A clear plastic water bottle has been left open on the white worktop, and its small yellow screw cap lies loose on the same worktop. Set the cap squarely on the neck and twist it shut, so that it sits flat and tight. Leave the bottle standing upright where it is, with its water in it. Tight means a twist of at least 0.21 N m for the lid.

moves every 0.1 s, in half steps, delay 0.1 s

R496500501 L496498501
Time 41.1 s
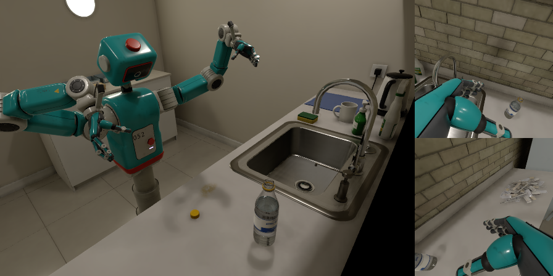C530 R444568374583555490466536413064t510492581i514569582m503570583r492570580l481569568e370554392 L527543460477547415403485518063t510508581i514431582m503430583r492430580l481431568e498571510

R497500500
R495504494498496501500
R490510485497492505500 L497500500
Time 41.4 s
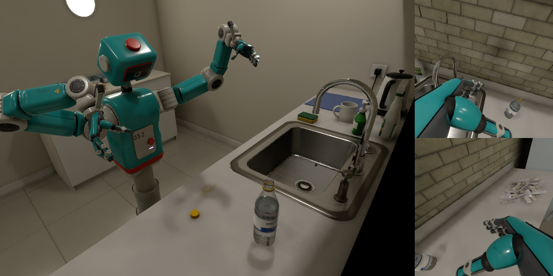C530 R444569374583555490466536413064t510492581i514569582m503570583r492570580l481569568e370554392 L527543460477547415403485518063t510508581i514431582m503430583r492430580l481431568e498571510

R483518477495488510500
R478528469493482516500
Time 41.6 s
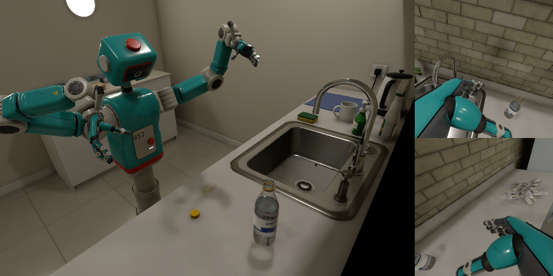C530 R444570373582556492467535412064t510492581i514569582m503570583r492570580l481569568e369555391 L527543460477547415403485518063t510508581i514431582m503430583r492430580l481431568e498571510

R476542463491474521500e485546486
R477558461490468525500e486558483
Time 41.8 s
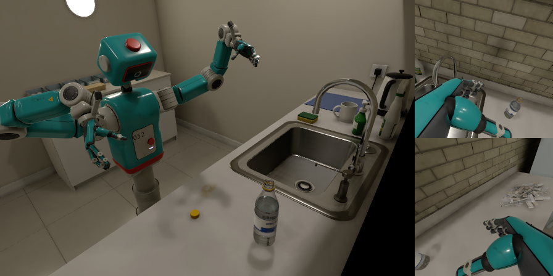C530 R441574369578562497473530408064t510492581i514569582m503570583r492570580l481569568e367562389 L527543460477547415403485518063t510508581i514431582m503430583r492430580l481431568e498571510

R480572464487460527500e492570481
R487588469486452530500e494580481
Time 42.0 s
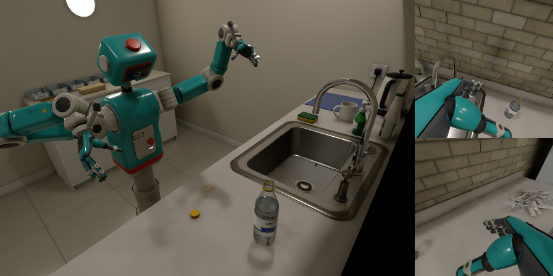C530 R439580365573569503482524404064t510492581i514569582m503570583r492570580l481569568e366570387 L527543460477547415403485518063t510508581i514431582m503430583r492430580l481431568e498571510

R497602481483442533500
R512616495480434533500e517598483
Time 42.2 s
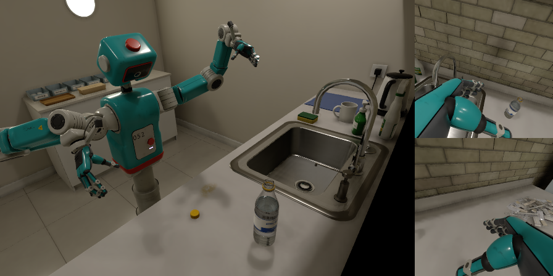C530 R438590362563577512498517402064t510492581i514569582m503570583r492570580l481569568e367580385 L527543460477547415403485518063t510508581i514431582m503430583r492430580l481431568e498571510

R530624511475426529500e529604488
R549622532468418525500e540606495
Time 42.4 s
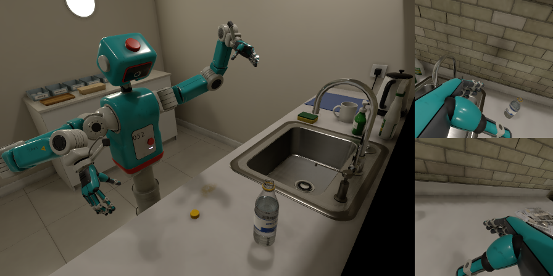C530 R440600361553583519515512402064t510492581i514569582m503570583r492570580l481569568e368585384 L527543460477547415403485518063t510508581i514431582m503430583r492430580l481431568e498571510

R564614553464414520500e555606500
R576600570461412515500e566598506
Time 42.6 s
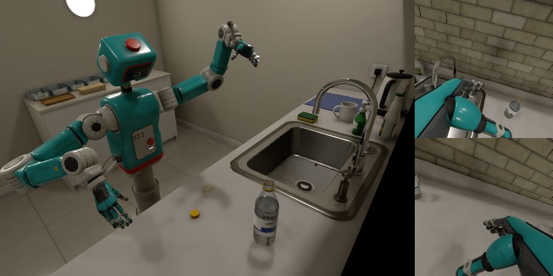C530 R444613364540589523542505409064t510492581i514569582m503570583r492570580l481569568e371596383 L527543460477547415403485518063t510508581i514431582m503430583r492430580l481431568e498571510

R583580582457412511500e573586511
R584560589454416505500e575572517
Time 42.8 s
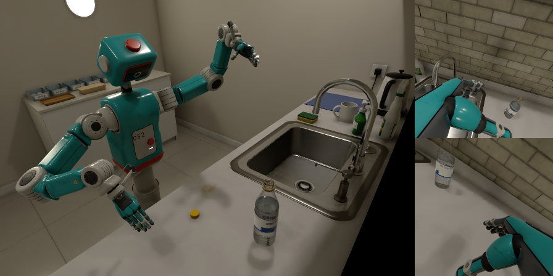C530 R454627373525595519574494433064t510492581i514569582m503570583r492570580l481569568e382611385 L527543460477547415403485518063t510508581i514431582m503430583r492430580l481431568e498571510

R577542590455422499500e571558521
R567528587456430495500e564546522
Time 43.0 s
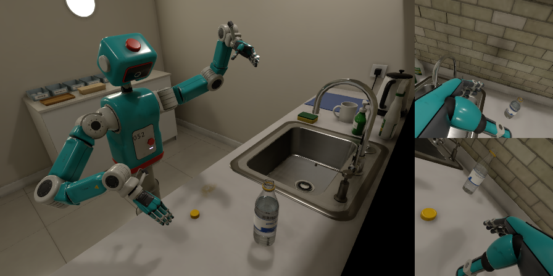C530 R461632380520597512587488453064t510492581i514569582m503570583r492570580l481569568e386614386 L527543460477547415403485518063t510508581i514431582m503430583r492430580l481431568e498571510

R555516577462442493500e557534520
R543506563469456492500e546524516
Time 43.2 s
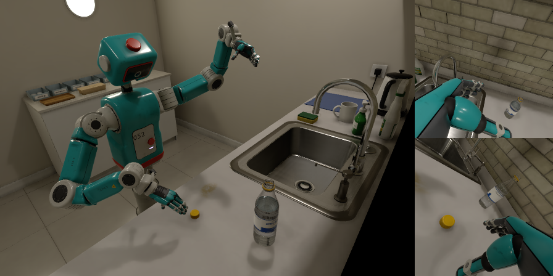C530 R468635390520598502596481480064t510492581i514569582m503570583r492570580l481569568e392619389 L527543460477547415403485518063t510508581i514431582m503430583r492430580l481431568e498571510

R529502546479468494500e534514513
R515500527486482496500e521508509
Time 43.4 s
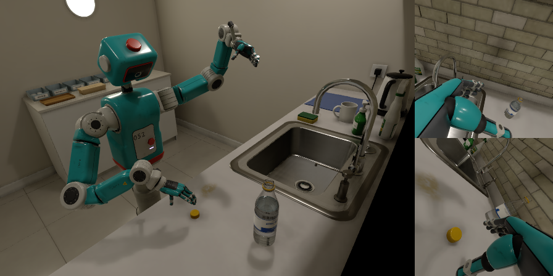C530 R474636398524597492597476502064t510492581i514569582m503570583r492570580l481569568e398623391 L527543460477547415403485518063t510508581i514431582m503430583r492430580l481431568e498571510

hold
R497498503500498500500
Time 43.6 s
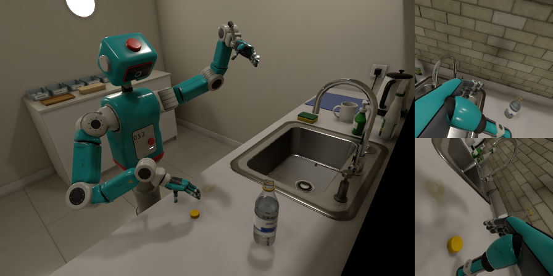C530 R475636400526596490597475508064t510492581i514569582m503570583r492570580l481569568e399623392 L527543460477547415403485518063t510508581i514431582m503430583r492430580l481431568e498571510

hold
hold
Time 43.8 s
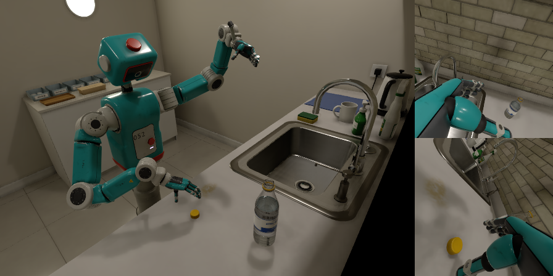C530 R475636400525596490597475509064t510492581i514569582m503570583r492570580l481569568e399623392 L527543460477547415403485518063t510508581i514431582m503430583r492430580l481431568e498571510

R497500500
hold
L508502491500494500500
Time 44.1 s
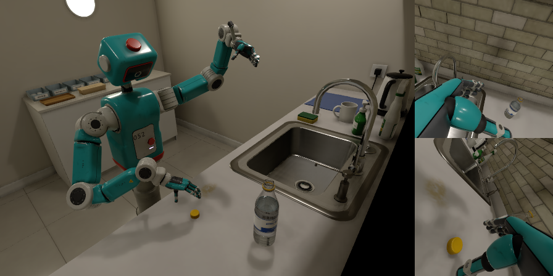C530 R475636400525596490597475509064t510492581i514569582m503570583r492570580l481569568e399623392 L527543460477547415403485518063t510508581i514431582m503430583r492430580l481431568e498571510

L529510470498484501500
L551524446497474503500
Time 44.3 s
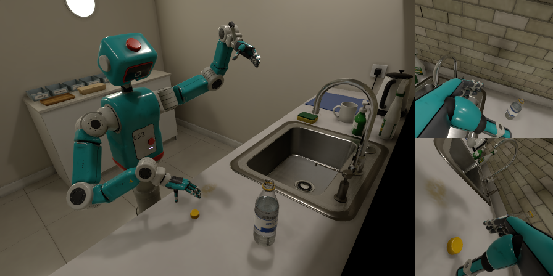C530 R475636400525596490597475509064t510492581i514569582m503570583r492570580l481569568e399623392 L531544457481547414402485513063t510508581i514431582m503430583r492430580l481431568e499571508

L567536427497466503500
L572548418497462500500
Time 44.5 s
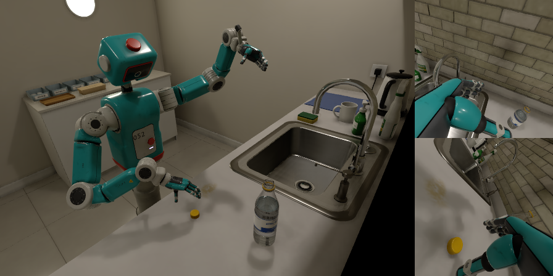C530 R475636400525596490597476509064t510492581i514569582m503570583r492570580l481569568e399623392 L538548450491546411401484502063t510508581i514431582m503430583r492430580l481431568e501572505

L568558413495464497500
L559566412491468492500
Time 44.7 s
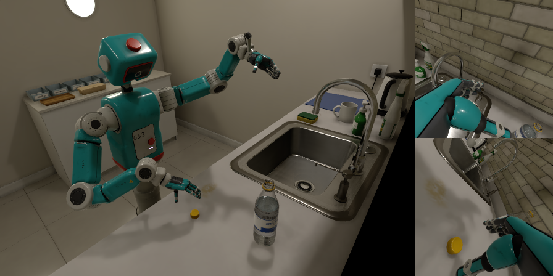C530 R475636400525596490597476509064t510492581i514569582m503570583r492570580l481569568e399623392 L545552443500545411402484492063t510508581i514431582m503430583r492430580l481431568e502572503

L551574415491472489500
L538584415488478486500
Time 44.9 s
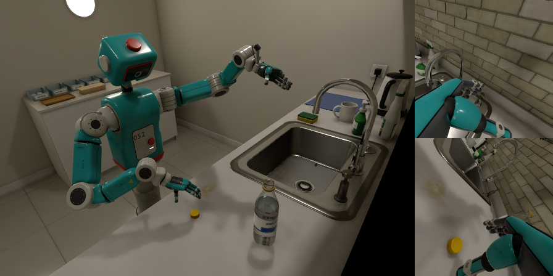C530 R475636400525596490597475509064t510492581i514569582m503570583r492570580l481569568e399623392 L552559434511542410403486482063t510508581i514431582m503430583r492430580l481431568e504575498

L525592415487482485500
L508598417487488485500e505546454
